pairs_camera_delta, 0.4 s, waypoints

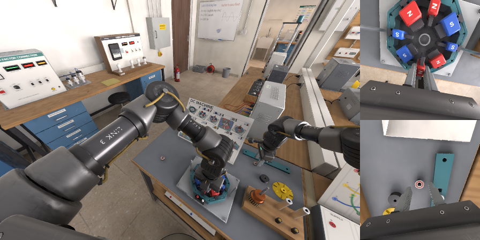R 466 242 718, 0 76 65, 31 -61 72, 42. L 118 314 559, 0 77 64, 82 37 -44, 18. Base. Camera 691, 0 -76 -65

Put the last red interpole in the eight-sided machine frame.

R: position x=+0 y=+0 z=+0 | L: position x=+0 y=+21 z=+18 rotation rx=+0.1 ry=+0.1 rz=-0.1 grip=-18 | base forward=+0 left=+0 turn_left=+0.0
